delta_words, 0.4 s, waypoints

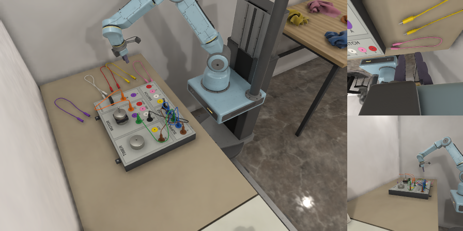R -252 764 1071, 17 98 14, -59 -1 81, 20. Base. Camera 918, -1 74 67, 100 2 0

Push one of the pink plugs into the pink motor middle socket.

R right 21 down 24 away 5 tipaway 4 cw 23 tipright 10 B500500500
